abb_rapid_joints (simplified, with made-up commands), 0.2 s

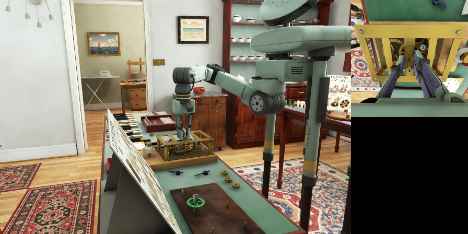R joints 77 106 -77 128 -69 90 -40, 578 -58 111, 0 0 -100, 100 6 0, 22. Torso joints 617. Base. Camera 865 943 415, -24 -95 -22, -97 25 -2
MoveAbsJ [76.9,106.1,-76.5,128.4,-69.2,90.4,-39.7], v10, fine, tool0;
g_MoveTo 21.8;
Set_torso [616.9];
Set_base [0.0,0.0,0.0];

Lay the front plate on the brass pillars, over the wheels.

MoveAbsJ [76.9,105.7,-77.4,128.9,-70.2,89.8,-39.5], v40, fine, tool0;
g_MoveTo 8.8;
Set_base [0.1,0.0,0.0];
